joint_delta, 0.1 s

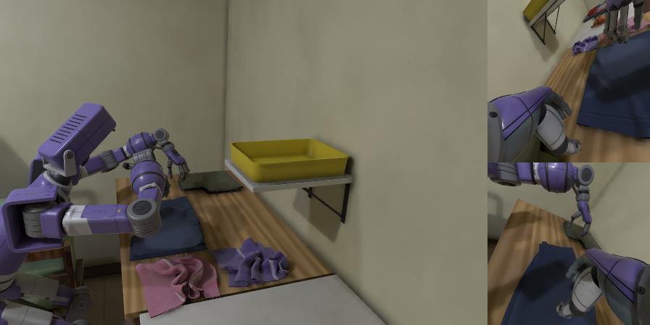R joints 130 25 -68 112 79 -79 33, 483 65 134, 1 0 -100, 58 82 1, 50, tips 15 15 124, 21 79 125, 4 79 125, -12 80 122. L joints 116 57 -48 74 96 -87 -35, 613 334 113, 0 0 -100, -64 77 0, 50, tips 15 -14 124, 21 -79 125, 4 -80 125, -13 -79 122. Torso joints 203. Base. Camera 323 -1336 731, 34 89 -30, 94 -35 4

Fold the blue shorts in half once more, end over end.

R499467495467497507479500t500500500i500500500r500500500 L507483499475503488470499t500500500i500500500m500501500r500500500 B500500500
